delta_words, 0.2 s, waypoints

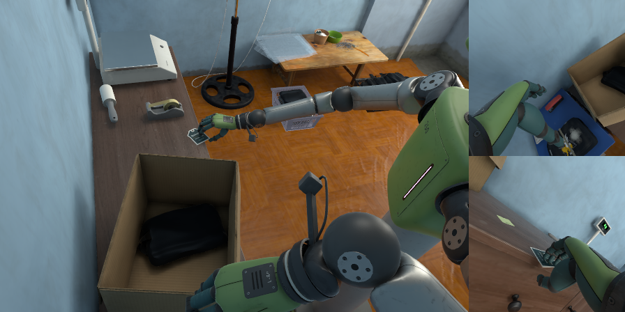R -27 927 923, -60 80 -3, -80 -60 -5, 36, tips 15 21 124, 21 72 125, 4 72 125, -13 73 122, -28 74 109. L 49 483 148, 0 100 0, 100 0 9, 96, tips 15 12 123, 21 -106 124, 4 -106 125, -13 -107 122, -28 -104 102. Camera 925, 7 74 66, 100 -9 0

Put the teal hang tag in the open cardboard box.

R down 1 tipaway 0 close 1t500501500i500498500m500498500r500497500l500498500 L right 0
